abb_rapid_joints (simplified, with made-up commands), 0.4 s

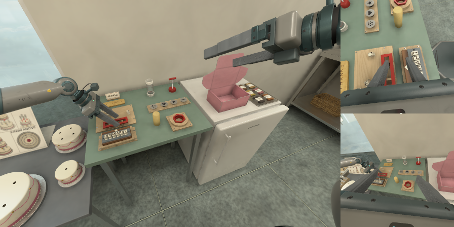R joints 75 61 -21 141 -92 88 66, 496 -239 432, 73 47 -50, 32 -88 -35, 128. L joints 93 44 -103 90 -67 54 -44, 680 171 78, 8 -51 -86, -99 -17 1, 56. Torso joints 696. Base. Camera 137 -16 578, 73 -13 -67, -18 -98 0
T_ROB_R: MoveAbsJ [75.3,61.1,-20.5,140.7,-92.4,87.6,66.5], v10, fine, tool0;
T_ROB_R: g_MoveTo 128.0;
T_ROB_L: MoveAbsJ [92.5,44.0,-103.2,89.9,-66.8,54.5,-43.8], v10, fine, tool0;
T_ROB_L: g_MoveTo 56.3;
Set_torso [696.0];
Set_base [0.0,0.0,0.0];

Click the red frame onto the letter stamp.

T_ROB_R: MoveAbsJ [75.4,61.2,-20.4,140.8,-92.3,87.6,66.5], v10, fine, tool0;
T_ROB_L: MoveAbsJ [89.4,40.7,-101.6,79.3,-64.9,56.9,-51.2], v150, fine, tool0;
Set_base [0.0,-0.1,0.0];
